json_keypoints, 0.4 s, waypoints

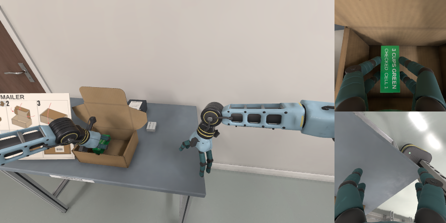R 431 -167 877, -8 19 -98, -92 -38 0, 112, tips 19 -66 131, 19 66 131, -19 66 131, -19 -66 131. L 579 241 866, 48 -13 -87, -26 -97 0, 33, tips 19 24 131, 19 -25 131, -19 -25 130, -19 25 130. Base. Head -8 36. Camera 141 -12 1347, 80 -12 -59, -14 -99 0
{"right": {"points": [440.1, -189.8, 994.9, 491.6, -141.5, 877.6, 370.0, -192.0, 877.3], "thumb": [18.6, -65.9, 131.1], "index": [18.6, 65.8, 131.2], "middle": [-18.6, 65.7, 131.2], "ring": [-18.6, -65.7, 131.2]}, "left": {"points": [520.6, 256.5, 970.4, 571.7, 215.8, 866.4, 585.3, 266.5, 866.5], "thumb": [18.7, 23.7, 130.8], "index": [18.6, -25.0, 131.1], "middle": [-18.6, -25.2, 130.3], "ring": [-18.6, 25.1, 130.4]}, "base": [0.0, 0.0, 0.000], "head": [-0.144, 0.630]}

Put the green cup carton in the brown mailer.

{"right": {"points": [439.9, -189.9, 994.8, 491.4, -141.4, 877.7, 369.8, -192.0, 877.3], "thumb": [18.6, -65.8, 131.2], "index": [18.6, 65.7, 131.2]}, "left": {"points": [519.9, 256.9, 948.5, 573.2, 223.2, 844.7, 583.0, 259.5, 844.7], "thumb": [18.6, 12.8, 127.8], "index": [18.6, -7.3, 126.1], "middle": [-18.6, -17.9, 128.4], "ring": [-18.6, 19.5, 129.4]}}
